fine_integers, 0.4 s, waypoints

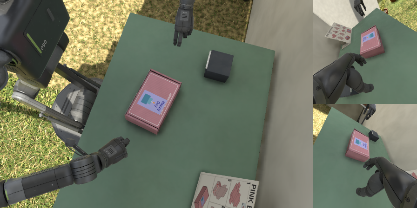R 381 -279 172, 0 0 -100, 48 88 0, 70, tips 15 4 124, 24 89 125, 6 89 125, -10 40 66, -21 39 60. L 472 293 172, 0 0 -100, -19 98 0, 70, tips 15 -4 124, 23 -89 125, 6 -90 125, -10 -40 66, -21 -39 59. Base. Camera 544 -383 1153, -7 32 -94, 96 29 3
38101,-27935,17161,7841,30393,-30,6972,1503,445,12418,2378,8915,12541,633,8918,12532,-1006,4027,6591,-2111,3946,5951,47158,29334,17182,-2929,31261,-59,7021,1453,-427,12425,2337,-8924,12534,650,-8971,12543,-972,-4004,6611,-2120,-3893,5938,0,0,0

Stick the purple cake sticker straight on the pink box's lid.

done
